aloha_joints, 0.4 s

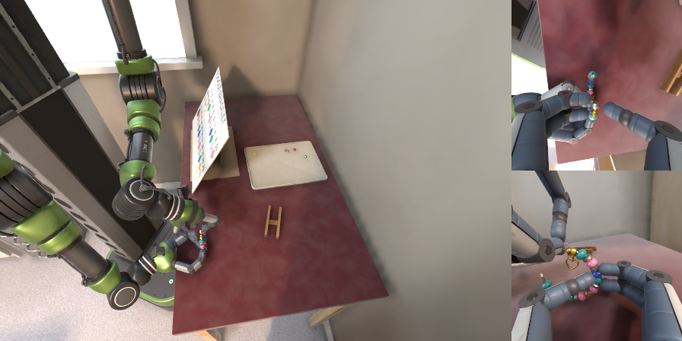R joints 17 -2 36 93 -91 -52, 407 -96 37, 85 52 -2, 52 -85 -8, 5, tips 0 -11 129, 12 11 131, -12 11 131. L joints -59 4 83 -51 -88 -93, 383 -63 84, 13 14 -98, 88 44 18, 16, tips 0 17 129, 12 -15 130, -12 -16 131. Torso joints 755. Base. Camera 625 -303 732, -20 61 -77, 94 35 2
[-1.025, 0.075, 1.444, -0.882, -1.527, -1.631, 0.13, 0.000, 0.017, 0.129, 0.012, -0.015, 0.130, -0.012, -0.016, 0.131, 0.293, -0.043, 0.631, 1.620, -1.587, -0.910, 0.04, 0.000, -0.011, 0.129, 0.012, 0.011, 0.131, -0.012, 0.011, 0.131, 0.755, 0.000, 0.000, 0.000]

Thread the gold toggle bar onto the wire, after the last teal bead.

[-0.960, 0.074, 1.556, -0.809, -1.635, -1.638, 0.13, 0.000, 0.018, 0.129, 0.012, -0.016, 0.131, -0.012, -0.016, 0.131, 0.292, -0.043, 0.630, 1.620, -1.587, -0.910, 0.00, 0.000, -0.006, 0.127, 0.012, 0.006, 0.128, -0.012, 0.006, 0.127, 0.755, 0.000, 0.000, 0.000]
